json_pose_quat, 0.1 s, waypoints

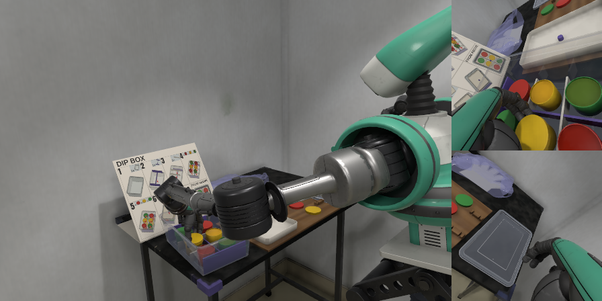R 353 -386 998, 1 0 -100, 100 1 1, 66, tips 15 6 125, 24 88 126, 6 87 126, -10 40 66, -22 39 60. L 538 360 847, 0 -1 -100, -57 82 0, 54, tips 15 -9 124, 24 -77 125, 7 -78 125, -10 -42 56, -22 -42 51. Base. Camera -221 845 1341, 74 -62 -24, -65 -76 -5
{"right": {"position": [0.353, -0.386, 0.998], "rotation": [0.006, 0.704, 0.711, 0.002], "gripper": 0.066, "thumb": [0.015, 0.006, 0.125], "index": [0.024, 0.088, 0.126], "middle": [0.006, 0.087, 0.126], "ring": [-0.010, 0.040, 0.066], "little": [-0.022, 0.039, 0.060]}, "left": {"position": [0.538, 0.360, 0.847], "rotation": [0.003, 0.299, -0.954, 0.002], "gripper": 0.054, "thumb": [0.015, -0.009, 0.124], "index": [0.024, -0.077, 0.125], "middle": [0.007, -0.078, 0.125], "ring": [-0.010, -0.042, 0.056], "little": [-0.022, -0.042, 0.051]}, "base": [0.000, 0.000, 0.000]}

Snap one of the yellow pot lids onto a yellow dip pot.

{"right": {"rotation": [0.001, 0.705, 0.710, 0.005], "thumb": [0.015, 0.005, 0.125], "index": [0.024, 0.087, 0.126], "little": [-0.021, 0.039, 0.060]}, "left": {"position": [0.538, 0.360, 0.849], "rotation": [0.004, 0.299, -0.954, 0.000], "gripper": 0.056, "thumb": [0.015, -0.008, 0.124], "index": [0.024, -0.079, 0.125], "middle": [0.007, -0.079, 0.125], "ring": [-0.010, -0.041, 0.057], "little": [-0.021, -0.041, 0.052]}, "base": [0.000, 0.000, 0.001]}
